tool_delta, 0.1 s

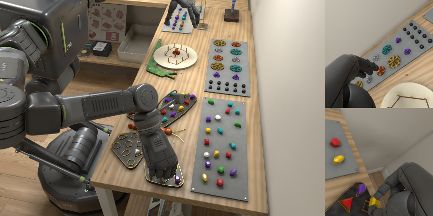R 8 640 411, 1 100 0, 47 -1 -88, 4, tips 15 33 124, 16 59 125, 7 44 66, -10 41 59, -22 40 54. L 74 505 1013, 0 100 0, -98 0 20, 96, tips 15 12 123, 21 -106 124, 4 -106 125, -13 -107 122, -28 -104 102. Base. Camera 1467, 0 69 72, 100 0 0

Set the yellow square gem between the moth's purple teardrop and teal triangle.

R498498515500499506497t501507498i501494498m500500500r500500501l501499500 L500499501 B500500500
